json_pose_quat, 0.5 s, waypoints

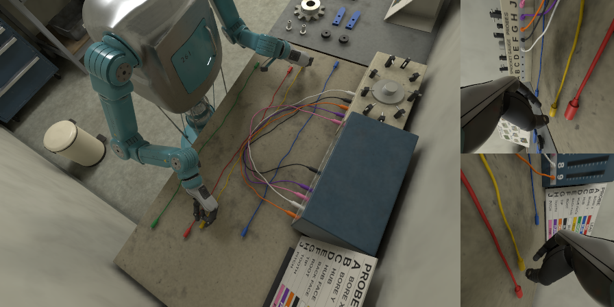R 424 -468 40, 3 -71 -71, 100 0 5, 11, tips 15 29 124, 15 65 125, 7 44 74. L 441 293 40, 4 71 -71, -100 2 -4, 11, tips 15 -29 125, 15 -65 126, 6 -44 74. Base. Camera 637 -437 821, -30 26 -92, 85 51 -13
{"right": {"position": [0.424, -0.468, 0.040], "rotation": [0.285, 0.660, 0.646, -0.256], "gripper": 0.011, "thumb": [0.015, 0.029, 0.124], "index": [0.015, 0.065, 0.125], "middle": [0.007, 0.044, 0.074]}, "left": {"position": [0.441, 0.293, 0.040], "rotation": [0.287, -0.654, 0.653, 0.253], "gripper": 0.011, "thumb": [0.015, -0.029, 0.125], "index": [0.015, -0.065, 0.126], "middle": [0.006, -0.044, 0.074]}, "base": [0.000, 0.000, 0.000]}

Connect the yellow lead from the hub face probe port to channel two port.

{"right": {"position": [0.424, -0.468, 0.011], "rotation": [0.283, 0.657, 0.651, -0.254], "thumb": [0.015, 0.028, 0.124], "index": [0.015, 0.066, 0.125]}, "left": {"position": [0.441, 0.293, 0.010], "rotation": [0.288, -0.647, 0.660, 0.251], "thumb": [0.016, -0.028, 0.125]}}
